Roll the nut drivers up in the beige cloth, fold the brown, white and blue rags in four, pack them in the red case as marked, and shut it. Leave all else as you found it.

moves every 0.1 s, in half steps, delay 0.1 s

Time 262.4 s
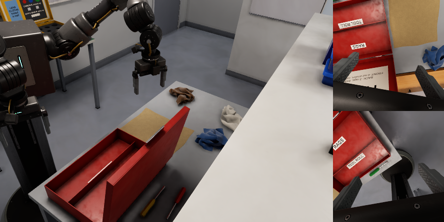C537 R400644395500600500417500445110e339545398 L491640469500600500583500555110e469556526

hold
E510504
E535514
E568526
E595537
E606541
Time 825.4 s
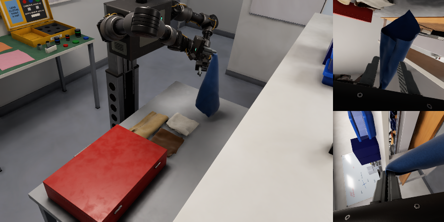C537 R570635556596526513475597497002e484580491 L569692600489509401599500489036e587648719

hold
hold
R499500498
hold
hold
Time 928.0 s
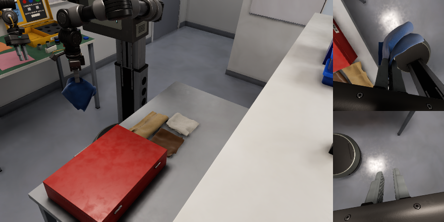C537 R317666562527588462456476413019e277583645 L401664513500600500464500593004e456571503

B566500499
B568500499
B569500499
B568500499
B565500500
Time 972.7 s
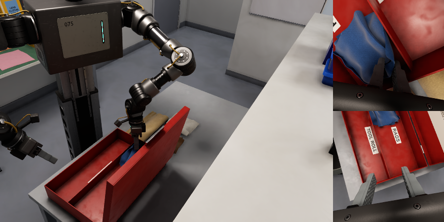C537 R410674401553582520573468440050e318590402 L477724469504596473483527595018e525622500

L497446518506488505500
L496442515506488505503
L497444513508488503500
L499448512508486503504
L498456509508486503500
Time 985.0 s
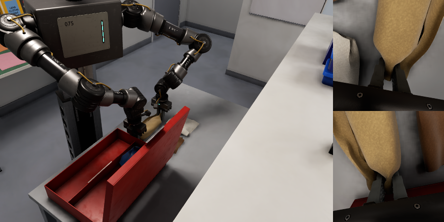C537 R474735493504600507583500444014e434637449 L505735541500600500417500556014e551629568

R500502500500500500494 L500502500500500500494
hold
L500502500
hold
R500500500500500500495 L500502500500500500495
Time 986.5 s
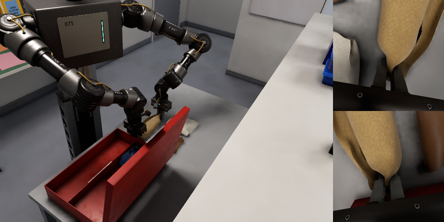C537 R474735493504600507583501444008e434637449 L505735541500600500417500556009e551629568

hold
hold
hold
hold
L500500500
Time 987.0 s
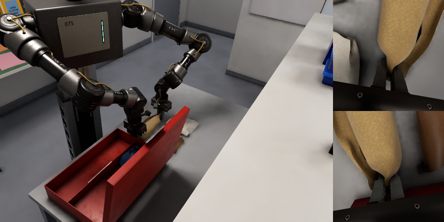C537 R474735493504600507583501444008e434637449 L505735541500600499417500556009e551629569

hold
hold
hold
hold
hold
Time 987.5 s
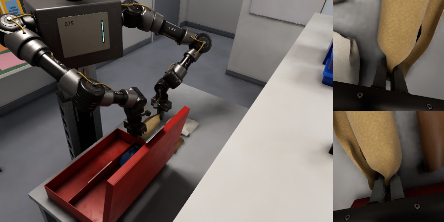C537 R474735493504600507583501444008e434637449 L505735541500600499417500556009e551629569

hold
hold
hold
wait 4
R500498500 L500500500
R500496500 L500496500
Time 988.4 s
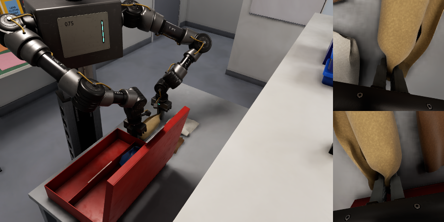C537 R474735493504600507583501444008e434637449 L505735541500600499417500556009e551629569

R500492500500502500500 L500492497502500501500
R502488501 L500490497
R502486501 L498488499
R499488502500500497500 L498488499501500498500
R499486502 L498486499
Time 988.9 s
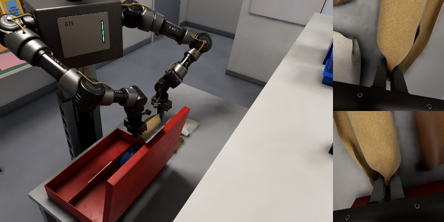C537 R475733493504600507583500444008e435636448 L505733541500600500417500556008e551628568

R499484502 L498486499
R502482501 L498484499
R500482503 L498482499
R502482501 L498482499
R502484501 L498484499
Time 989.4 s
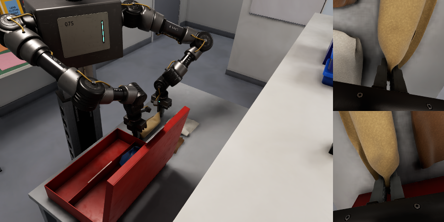C537 R475729493506600507583499444008e435634447 L505729540500600501417500556007e552626567

R499488502 L497488498
R499492502 L498492499
hold
L500498500
R500498500
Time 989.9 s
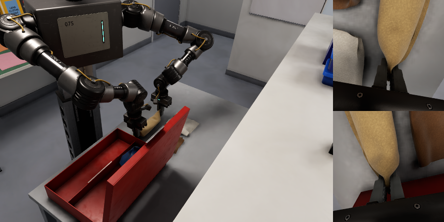C537 R475727493506600507583499444008e435633446 L505727540500600501417500556007e552625566

hold
L498498499
hold
hold
hold
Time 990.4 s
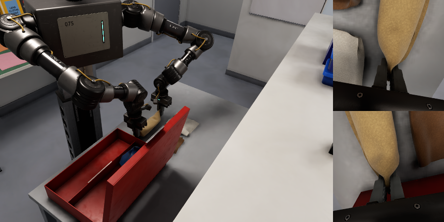C537 R475727493506600507583499444008e435633446 L505727540500600501417500556007e552625566

hold
hold
hold
hold
hold
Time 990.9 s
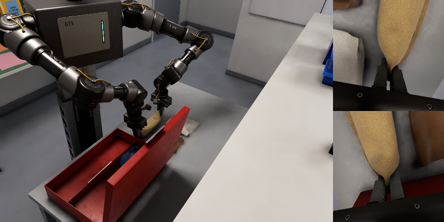C537 R475727493506600507583499444008e435633446 L505727540500600501417500556007e552625566

hold
hold
hold
hold
hold
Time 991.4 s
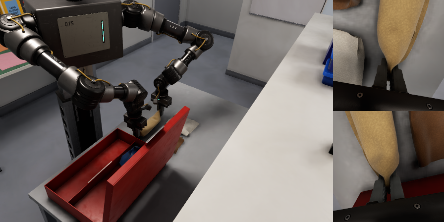C537 R475727493506600507583499444008e435633446 L504727540500600501417500556007e552625566

hold
hold
hold
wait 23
R500492500 L500492500
R500484500 L500484500
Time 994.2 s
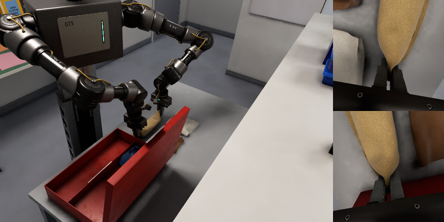C537 R475727493506600507583499444008e435633446 L504727540500600501417500556007e552625566

R500478500 L500478500
R499476502 L497476500
R499474502 L498474499
R499474502500500503500 L500474500
R500476500 L500476500499500502500
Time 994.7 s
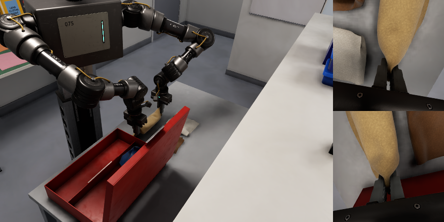C537 R475722494506600507583499444008e436630445 L504722540500600501417500556007e553622566

R502480501 L498480499
R500486500 L498484499
R499490502 L498488499
hold
R500496500
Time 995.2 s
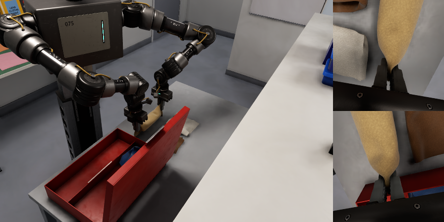C537 R475717494504600507583500444008e437627445 L504717540499600500417500556007e554619566

hold
hold
hold
hold
hold
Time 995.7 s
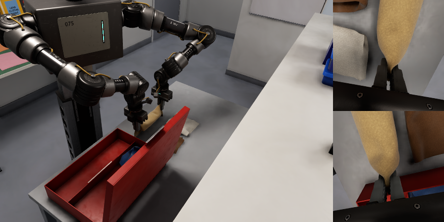C537 R475717494504600507583500444008e437627445 L504717540499600500417499556007e554619566

hold
R500496500 L500496500
R500484500e501480498 L500484500e501480496
R500466500e501462498 L500466500e501464496
R497452500e501452498 L498450499e500454497
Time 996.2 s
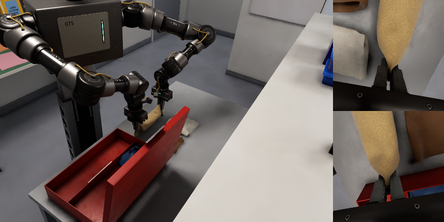C537 R475716494504600507583501444008e437626444 L505716540499600500417499556007e554618566

R497446500e500452497 L497446500e501452498
R497450500e500454497 L497450500e501454498
R500456500e500458500 L499456502e500458500
R500462500e500460500 L500462500e500460500
R500470500e499466502 L500470500e499466502
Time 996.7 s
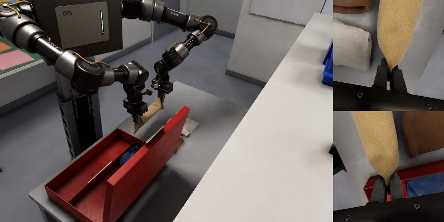C537 R475705494504600507583500444008e437614444 L504705540500600500417500556007e554606565

Re498480503 Le499480502
hold
hold
hold
hold
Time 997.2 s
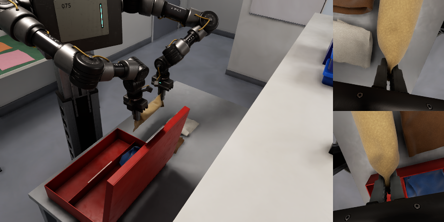C537 R475700494504600507583500444008e437610445 L504700540500600500417500556007e554601565

hold
hold
R498496499 L497496498
R491492486 L491492486
R483486472 L483486472
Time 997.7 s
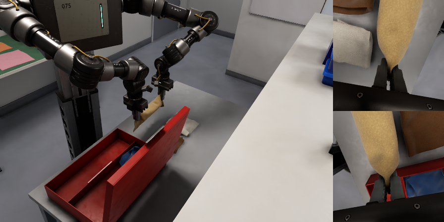C537 R475700494504600507583500444008e437610444 L504700540499600500417499556007e554601565

R476484459501498498500 L476484459
R471484452 L471484452
R469490451 L469490451
R470496454 L471494452
R473500457 L473498457498500499500
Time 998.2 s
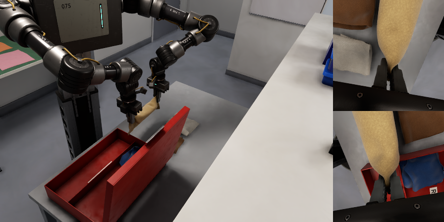C537 R469697483505600508583500444008e431607434 L498697529499600500417499556007e552602548

R473500457 L471500455
R471498455 L471500455
R470498454 L471498452
R469498451 L469498451
R469500451e465488463 L471498452e470494434
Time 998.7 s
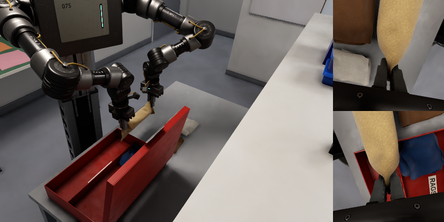C537 R461697471505600508583500444008e423607424 L491697517500600500417500556007e546603531

R471500452 L471498452
R471498452 L471498452
R471498452 L470500454
R471498452 L468498453
R470500454 L471498452
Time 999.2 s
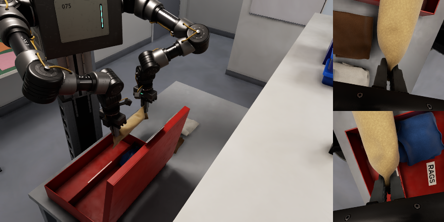C537 R454697459505600508583500445008e413605414 L483697505500600500417500556007e539602516

R471500452 L471498452
R471500452 L471500452
R472498454 L471500452
R472498454 L472498454
R472498454 L474498455
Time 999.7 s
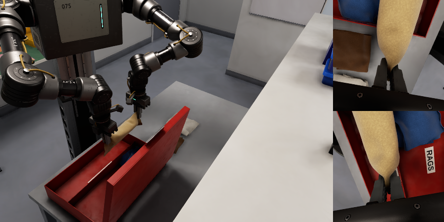C537 R447697447505600508583500444008e402603407 L476697493500600500417500556007e531603505

R474500455e461486478 L473498457
R474500458 L473498457
R474498458 L474498458
R474498458 L477500457
R476498459 L476500459
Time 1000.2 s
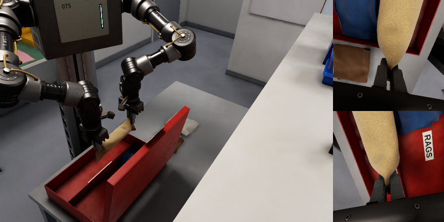C537 R440697436505600508583500445008e392601401 L469697482500600500417500556007e523602497

R477500457 L476500459
R479500459 L476500459
R479502459 L477502457
R478504456 L478504456
R478508453 L478508456
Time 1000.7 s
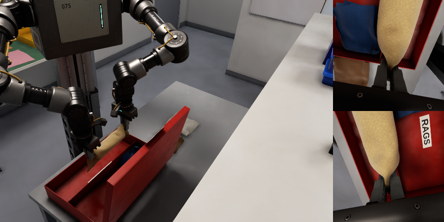C537 R434697425505600508583500445008e383599398 L463697471500600500417500556007e515602491

R480512457 L480512457
R482516464 L484514462
R488516473 L489516471
R492520481 L492520481
R496530492e500514503 L496530492e482516497
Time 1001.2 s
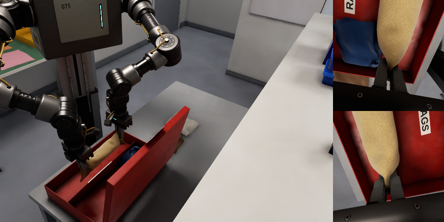C537 R430701415505600508583500445008e376600397 L459701461500600500417500556007e507604487

R498542499e505522506 L498542499e484524501
R499548502e508528509 L500548500e488528503
R500544500 L500544500
R500528500 L500526500
hold
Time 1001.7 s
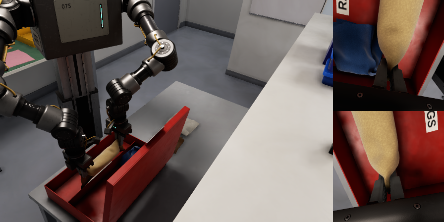C537 R430712415505600508583500444008e378606399 L459712461500600500417500556007e504610487

L500500503
hold
hold
hold
hold
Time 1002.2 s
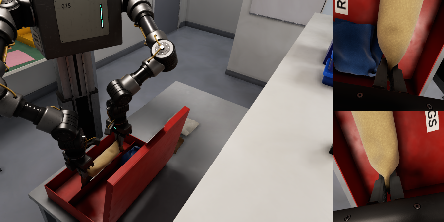C537 R429712415505600508583500444008e378607399 L459712461500600500417500556007e504611487

hold
R499506502 L499506502
R498512503498502499500 L499512502
R498518503 L496518502
R498518503 L496518502
R492516507 L491516506
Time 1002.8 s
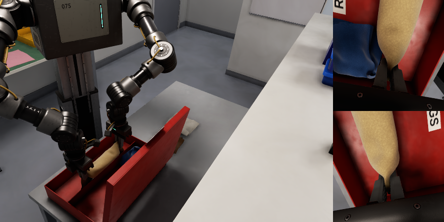C537 R429715415505600507583499444008e377608399 L458715461500600500417500556007e503613488

R484514511 L484514511
R479514514 L479514514
R478514516 L478512516500500500500
R481512515 L482512514
R483512512 L484514511
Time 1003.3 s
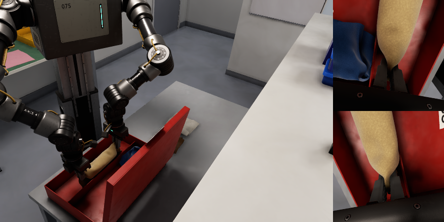C537 R425719418505600507583499444008e375611400 L454719464500600500417500556007e500617488

R488512509 L488514509
R490514507 L490512507
R490514507 L490512507
R488514509 L488514509
R488518509 L488518509
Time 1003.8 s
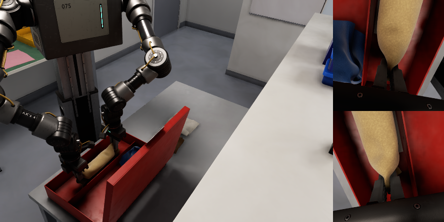C537 R422723420505600507583499444008e373614401 L451723466500600500417500556007e498620488

R490520507 L490520507
R491524506 L491524506
R492524507 L492524507
R494524505 L494524505
R498522503e508510506 L496524502
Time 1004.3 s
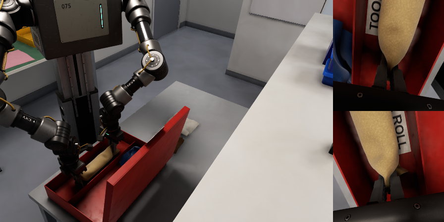C537 R419728422505600507583500444008e372618402 L449728468500600500417500556007e495624489

R499522502 L498522503
R499518502 L499518502
R499514502 L500514503
R498510499 L500512503
R498508496 L502508504
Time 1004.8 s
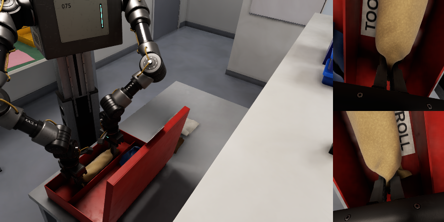C537 R419733422506600507583499444008e373620403 L448733468500600500417500556007e493627491

L502508504
hold
hold
hold
L500500500
hold
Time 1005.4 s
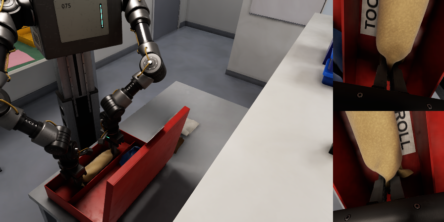C537 R419734422505600507583499444008e373621404 L449734468500600500417500556007e493628491

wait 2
L500500500
hold
R500502500
L500500500
R500502500500500500510 L500502500500500500505
R500500500500500500504 L500504500
R500500500500500500510 L499506502502500501516
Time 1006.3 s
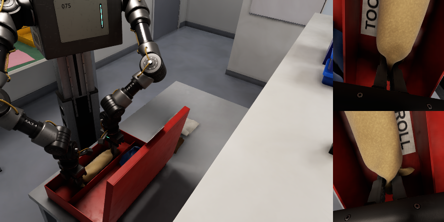C537 R419734421505600507583499444018e373621404 L449733468500600500417500556007e493627491

hold
R500498500502500501523 L500500500500500500512
L500498500
R500496500500500500513 L502496501501500498511
R500496500 L500496500
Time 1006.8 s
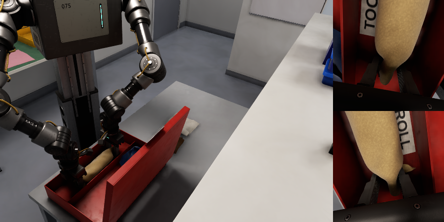C537 R419734421505600508583500444042e373621404 L449734468500600500417500556041e493628491

R500494500 L500494500
R500488500 L502488501
R498478499 L503478502
R498468496 L502466504
R498460496499500502504 L502460504500500500504
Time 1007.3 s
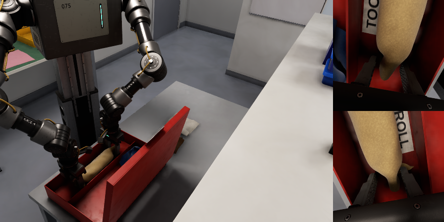C537 R419730421505600507583500444046e372619403 L449730469500600501417500556046e493626490

R496454495 L504454505
R496450495501500498500 L505456506500500500506
R494450491504500495500 L508454509500498500500
R492448484504500491500 L510456510
R487446477503500490500 L515454514500496500500
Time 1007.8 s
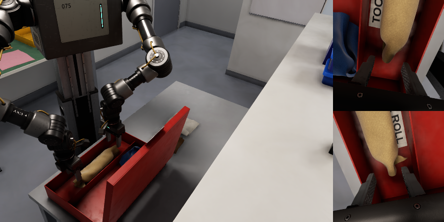C537 R418718419507599508583499444050e367612399 L450719470500600500417500555052e499620489

R485442471504500488500e445454483 L519452517500494500504
R484440468504500488500 L522452517
R484442465504500488500 L525456519502496501500
R483446467504500488500 L524460518502496501500
R484452468504500488500 L522462517501494498504
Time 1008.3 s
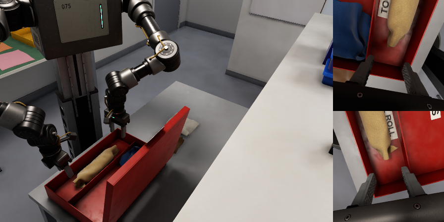C537 R414704411517598511582492444050e353601395 L455707475500600500415499552056e507612490

R487462475504500488500 L516470515501494498500
R492472481504500488500 L513478510
R496484489 L508490506500498500500
R500494497
hold
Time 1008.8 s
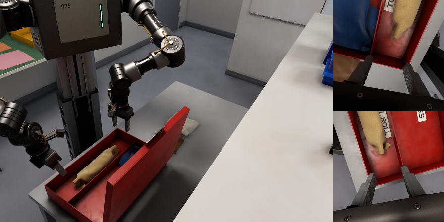C537 R411696406526596514581486443050e342596396 L459701477500600500413500549060e512608491

hold
hold
hold
hold
R499500502
hold
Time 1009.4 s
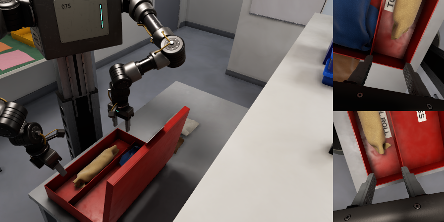C537 R411696406526596514581486443050e342596396 L459702477500600500413500549060e512608491

hold
L503498502500498500503
R498490499501500496500 L515494517500492500500
R500478497502500494500 L531490532500484500504
R500468497502502491500 L548486547500480500500
R501462498502502491500 L557486557500480500500
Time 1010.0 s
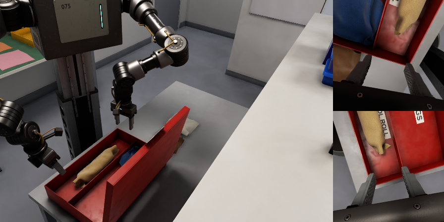C537 R411693406528595515581485443050e339595396 L463700481500600501409500542064e516607493

R501458496502500491500 L565486563500480500500
R502454494504500491500e475474503 L570486566500480500504e571482565
R499454494504500491500 L573488566500480500500e574482574
R499454494502500491500 L572490568502480501500e571484582
R499456494502500491500 L571494565502480501500e566486588
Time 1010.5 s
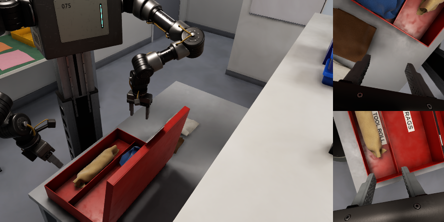C537 R411683405536592517579480442050e332590397 L480697497500600500403500526068e533604508

R499460494502500491493 L568496560500482500500
R499462494502500491500 L567502554500480500500
R499464494502500491486 L567508551500480500503
R499462494503500492500 L569516551500480500500
R498464493503500492493 L572524550500482500500
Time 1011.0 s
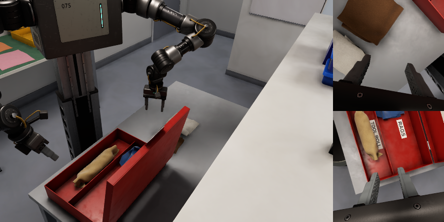C537 R411672403543589518577474442036e325586399 L498697511499600500400499509068e547602532

R499464492502502491500 L571530549500480500500
R499466494502502491493 L570534546500480500500
R498468496502500491500 L562532540500480500500
R498474496502500491493 L554530534500480500500e507498563
R499480494502500491500 L542526527500480500500
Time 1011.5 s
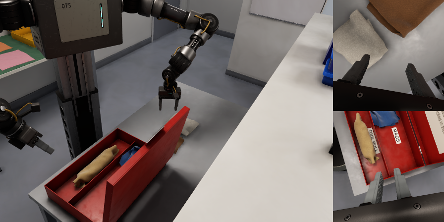C537 R410664402549585519575470441016e319583401 L515705523499600500400499491071e553603557

R501484496503500492500 L531520519498482499500
L518510509
L508502503500496500500
R500500500
hold
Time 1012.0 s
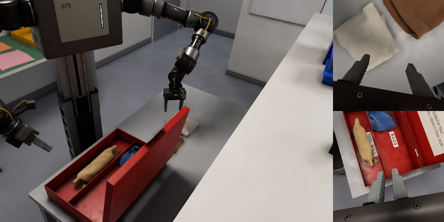C537 R410661401553583520573467440015e317583402 L521708527499600500402499481071e554602565

hold
R500504500 L498504499
R500518500e500514500 L500518500e500518497
R499534502e500532500 L500536500e501536498
R500548500e499546502 L500548500e500550500
